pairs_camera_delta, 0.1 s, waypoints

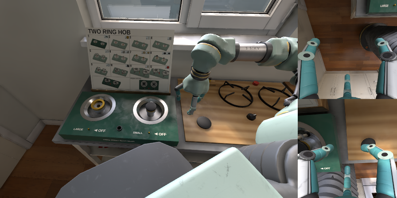R 172 17 554, 0 66 75, 80 46 -39, 78, tips 0 -47 146, 41 23 147, -40 23 146. L -503 90 284, 0 66 75, 90 -32 28, 142, tips 0 82 147, 71 -41 147, -71 -41 147. Base. Head -25 49. Camera 560, 0 -66 -75

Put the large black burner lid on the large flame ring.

R: position x=+85 y=+32 z=+4 rotation rx=-0.1 ry=+0.1 rz=-0.2 grip=+1 thumb thumb_x=+0 thumb_y=+0 thumb_z=+0 index index_x=+0 index_y=+0 index_z=+0 middle middle_x=+0 middle_y=+0 middle_z=+0 | L: position x=+1 y=+0 z=-1 rotation rx=+0.1 ry=+0.0 rz=+0.0 | base forward=+0 left=+0 turn_left=+0.0 | head pan=+0.5 tilt=+0.0
